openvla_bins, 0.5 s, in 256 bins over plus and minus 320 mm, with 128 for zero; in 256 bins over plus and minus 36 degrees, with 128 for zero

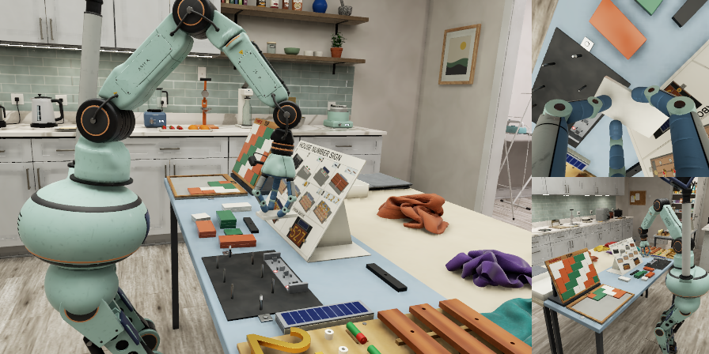R 18 86 1066, -16 98 14, 89 8 45, 37, tips 0 -21 143, 28 8 146, -28 9 146. Base. Camera 1232, 3 -98 -21

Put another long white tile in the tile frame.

100 117 176 128 133 129 40 128 128 128 128 128 128 128 128 128 128 128 128
